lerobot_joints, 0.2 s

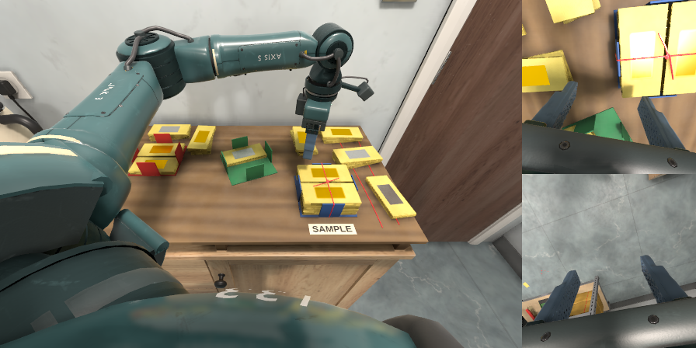R joints 118 100 -87 131 -73 116 -85, 252 -399 1039, 1 0 -100, 87 50 1, 76. L joints 96 38 -90 88 -86 93 -23, 514 191 960, 0 0 -100, -96 -29 0, 76. Torso joints 349. Base. Head 35 45. Camera 96 47 1280, 58 41 -71, 57 -82 0
{"right_j1.pos": 118.1, "right_j2.pos": 99.7, "right_j3.pos": -86.9, "right_j4.pos": 131.1, "right_j5.pos": -72.6, "right_j6.pos": 115.5, "right_j7.pos": -84.9, "right_grip.pos": 69, "left_j1.pos": 95.7, "left_j2.pos": 38.4, "left_j3.pos": -90.5, "left_j4.pos": 87.9, "left_j5.pos": -85.9, "left_j6.pos": 93.2, "left_j7.pos": -23.4, "left_grip.pos": 69, "t1.pos": 349.4, "forward.pos": 0.0, "left.pos": 0.0, "turn_left.pos": 0.0, "pan.pos": 34.9, "tilt.pos": 45.0}

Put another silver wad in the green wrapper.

{"right_j1.pos": 118.3, "right_j2.pos": 99.6, "right_j3.pos": -86.7, "right_j4.pos": 130.9, "right_j5.pos": -72.3, "right_j6.pos": 115.7, "right_j7.pos": -84.8, "right_grip.pos": 69, "left_j1.pos": 95.6, "left_j2.pos": 30.9, "left_j3.pos": -90.0, "left_j4.pos": 85.1, "left_j5.pos": -85.5, "left_j6.pos": 93.4, "left_j7.pos": -31.6, "left_grip.pos": 69, "t1.pos": 348.0, "forward.pos": -0.1, "left.pos": 0.0, "turn_left.pos": 0.0, "pan.pos": 34.9, "tilt.pos": 45.0}
